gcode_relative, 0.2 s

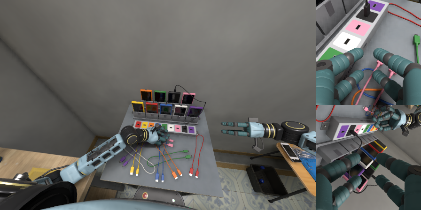R 426 -278 169, 19 91 -36, -54 41 74, 21, tips 19 -18 131, 19 19 131, -19 18 131, -19 -18 131. L 409 3 51, 38 -71 -59, -89 -45 -2, 13, tips 19 14 131, 19 -15 131, -19 -14 131, -19 14 131. Base. Camera 131 9 621, 66 8 -75, 13 -99 0

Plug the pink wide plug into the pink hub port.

T1 G91 G1 X-6.3 Y-9.8 Z-3.3 A2.1 B-0.1 C1.2 S20.6
T2 G91 G1 X-0.4 Y-1.3 Z-4.0 A-0.4 B0.8 C0.8 S12.7
